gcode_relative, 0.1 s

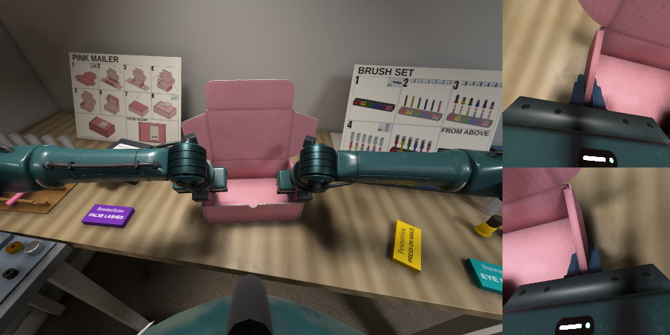R 481 -116 802, 49 1 -87, 4 -100 1, 9. L 474 109 817, 51 2 -86, 4 -100 0, 9. Base. Head 0 42. Camera 109 0 1219, 75 0 -67, -1 -100 0

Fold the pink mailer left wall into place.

T1 G91 G1 X0.0 Y0.0 Z0.0 A0.0 B0.0 C0.0 S6.7
T2 G91 G1 X-0.5 Y0.0 Z-5.0 A0.0 B0.0 C0.0 S6.7
